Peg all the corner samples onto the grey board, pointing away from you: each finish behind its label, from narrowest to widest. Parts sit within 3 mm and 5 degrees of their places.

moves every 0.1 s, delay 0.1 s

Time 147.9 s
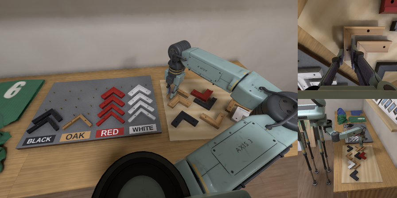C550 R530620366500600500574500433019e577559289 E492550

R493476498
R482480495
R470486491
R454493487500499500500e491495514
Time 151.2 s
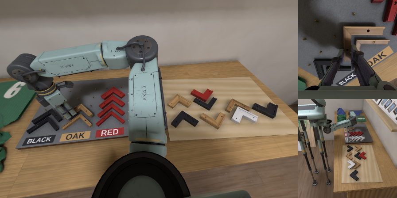C550 R405618330500600500578500438019e495551337 E492550

R501504500
R501505501
R500505500
R500505500
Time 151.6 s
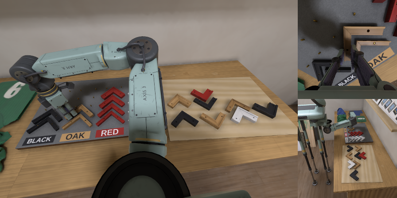C550 R405619330500600500579500438019e495551337 E492550

R500505500
R500505500
R500505500
R500504500
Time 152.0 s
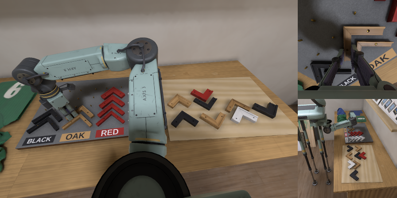C550 R405622330500600500579500439019e495552338 E492550

hold
hold
R500500500
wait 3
R500500500500500500510
R500500500500500500504
hold
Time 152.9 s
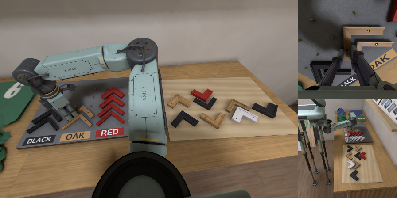C550 R405622330500600500579500439020e495552338 E492550

hold
R500499500
R500497500
R500493500
